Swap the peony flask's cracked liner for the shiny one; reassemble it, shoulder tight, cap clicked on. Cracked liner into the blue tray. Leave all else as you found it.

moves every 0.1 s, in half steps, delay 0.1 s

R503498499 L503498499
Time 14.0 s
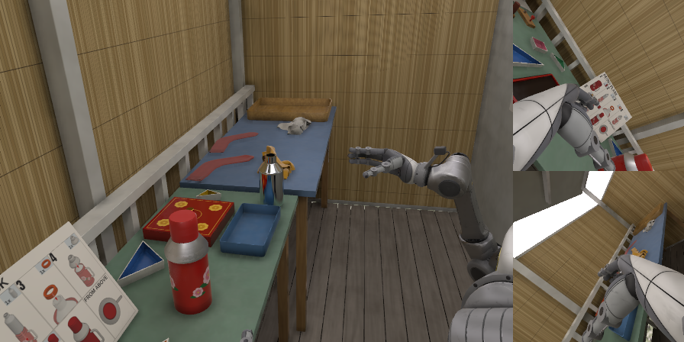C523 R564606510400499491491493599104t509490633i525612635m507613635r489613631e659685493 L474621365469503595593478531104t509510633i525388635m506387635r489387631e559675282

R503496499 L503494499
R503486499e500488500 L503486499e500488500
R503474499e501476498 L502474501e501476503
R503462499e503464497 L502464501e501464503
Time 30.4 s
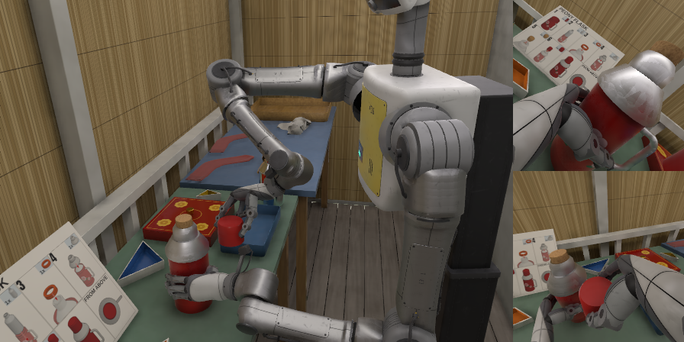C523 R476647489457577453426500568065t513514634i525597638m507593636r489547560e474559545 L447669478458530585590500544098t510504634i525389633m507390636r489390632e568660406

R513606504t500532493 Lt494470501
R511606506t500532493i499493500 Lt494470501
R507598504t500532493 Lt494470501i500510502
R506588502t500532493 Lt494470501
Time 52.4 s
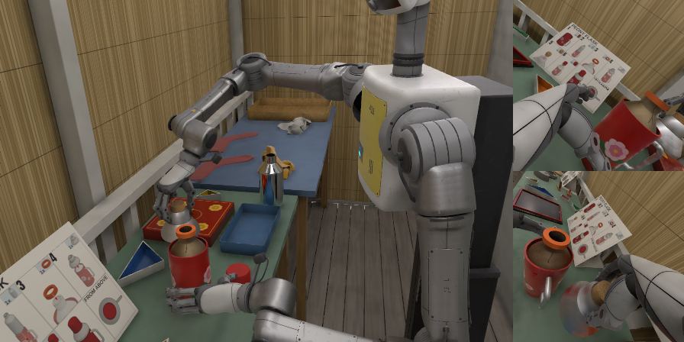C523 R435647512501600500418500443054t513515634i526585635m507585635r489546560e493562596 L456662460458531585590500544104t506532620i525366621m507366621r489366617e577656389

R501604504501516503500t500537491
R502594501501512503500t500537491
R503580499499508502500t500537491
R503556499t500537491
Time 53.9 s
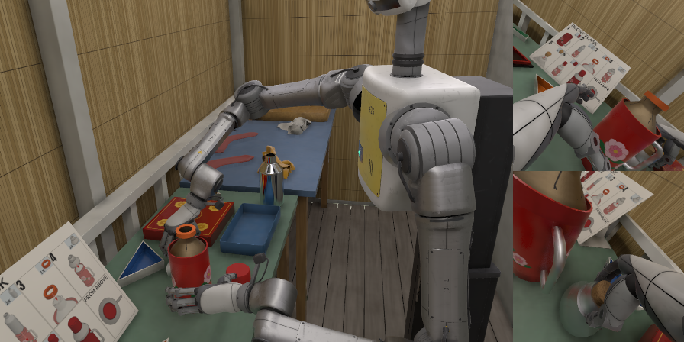C523 R434675513500600500412500452054t513514634i526584635m508585636r489546560e492580591 L456662460458531585590500544104t506532620i525366621m507366621r489366617e577656389

Rt499537491
Rt499537491
Rt499537491 Li500501501
Rt499537491 Lt500496503i500505505m500503502r499508503
Rt499537491 Lt501490508i501511509m500509507r498542507
Rt499537491 Lt502483511i501516511m500513510r499579485
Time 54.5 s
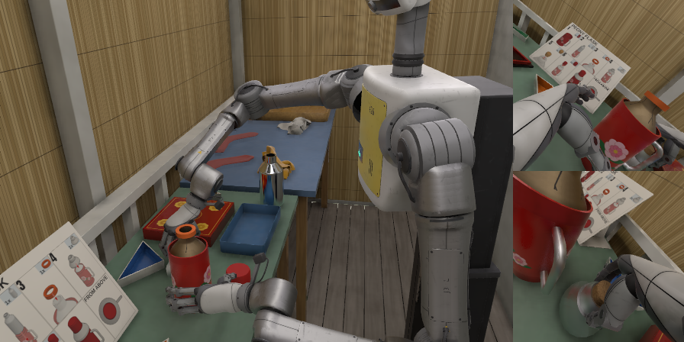C523 R434675513500600500413500452054t513514634i526584635m508585636r489546560e492580591 L456662460458531585590500544104t507529622i525369624m507368622r488373619e577656389

Rt499537491 Lt502485509i500516509m500513510r501574456
Rt499537491 Lt501489505m500513507r501540451
Rt499537491 Li500505502r502510472
Rt500537491 Lr501501491
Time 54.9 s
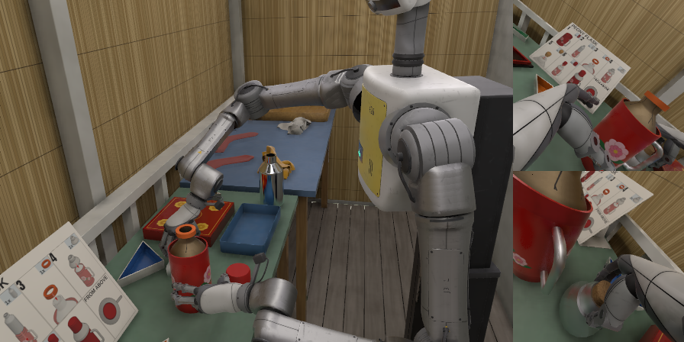C523 R434675513500600500413500452054t513514634i526584635m508585636r489546560e492580591 L456662460458531585590500544104t509511633i525387635m506386635r489456574e577656389

Rt500537491 Lr501500497
Rt499521497i498490499m500490498 Lt500497501i500505501m500504501
Rt500502500i500499500m500499500 Lt501494501i500508501m500507501
Rt500499500i500501500m500501500 Lt501491500i500510500m500510500
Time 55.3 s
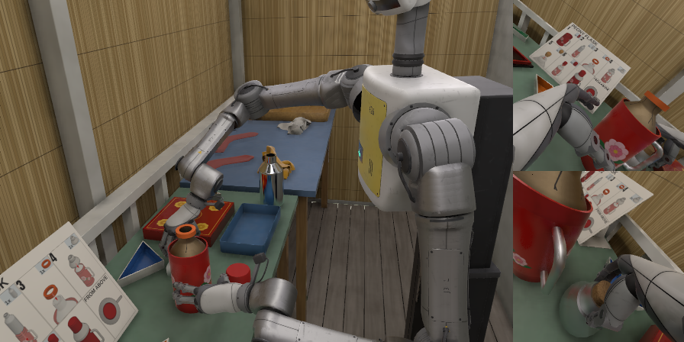C523 R434675513500600500413500452055t513514634i526585635m508586636r489546560e492580591 L456662460458531585590500544102t509508634i525391636m506390635r490456571e577656389

Lt502490500i500510500m500511500
Ri500501500m500501500 Lt502491500i500503500m500510500
Rt500500499i500501500m500501500 Lt501496500i500503500m500504500
R503488499t499497500i500504500m500504500 Lt500499500i500499500
